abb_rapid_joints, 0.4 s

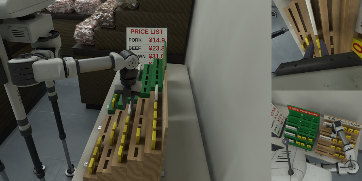R joints 79 104 -87 114 -76 87 -55, 658 -159 223, 1 0 -100, 100 0 1, 22. Torso joints 685. Base. Camera 761 -900 783, -8 84 -54, 99 11 3
MoveAbsJ [79.0,104.4,-87.0,113.7,-76.0,86.6,-55.4], vmax, fine, tool0;
g_MoveTo 22.0;
Set_torso [685.2];
Set_base [0.0,0.0,0.0];

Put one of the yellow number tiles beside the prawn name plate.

MoveAbsJ [80.8,102.2,-90.0,112.5,-79.2,85.1,-58.8], vmax, fine, tool0;
